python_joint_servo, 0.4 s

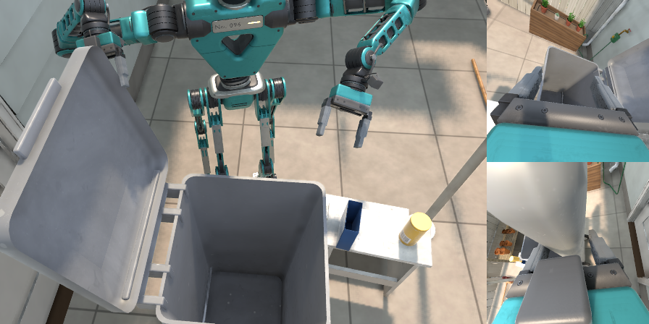R joints 149 103 -96 136 -90 87 -134, 346 -368 1232, 83 6 -56, -7 -98 -21, 78. L joints 128 62 -124 118 65 -29 -113, 543 186 1144, 77 -42 -48, -31 -90 30, 94. Torso joints 216. Camera 1102 -142 1919, -56 8 -82, 17 99 -2
right.servo_j([2.598, 1.797, -1.669, 2.380, -1.564, 1.517, -2.345])
right.gripper.move(0.078)
left.servo_j([2.237, 1.073, -2.159, 2.054, 1.139, -0.515, -1.967])
left.gripper.move(0.094)
torso.move(0.216)

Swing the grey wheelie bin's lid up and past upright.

right.servo_j([2.596, 1.955, -1.676, 2.305, -1.543, 1.481, -2.480])
right.gripper.move(0.094)
left.servo_j([1.964, 1.208, -2.150, 2.051, 0.977, -0.464, -2.144])
torso.move(0.217)
